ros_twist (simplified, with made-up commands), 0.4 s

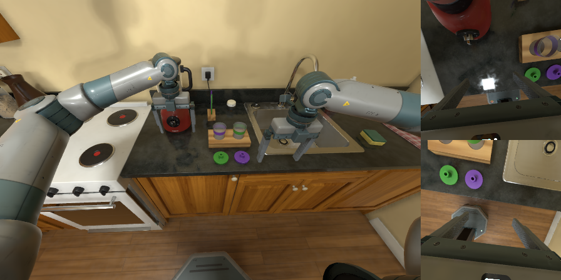R 447 -269 145, 0 0 -100, 0 -100 0, 128. L 624 117 147, 0 0 -100, 0 -100 0, 128. Base. Head -3 45. Camera 139 -3 557, 71 -4 -71, -5 -100 0

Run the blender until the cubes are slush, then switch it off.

right_twist: {linear: {x: -0.001, y: 0.001, z: 0.001}, angular: {x: 0.00, y: 0.00, z: 0.00}}
right_gripper: {position: 0.128}
left_twist: {linear: {x: -0.001, y: 0.001, z: 0.000}, angular: {x: 0.00, y: 0.00, z: 0.00}}
left_gripper: {position: 0.128}
cmd_vel: {linear: {x: 0.046, y: 0.089}, angular: {z: -0.104}}
head: {pan: 0.00, tilt: 0.00}
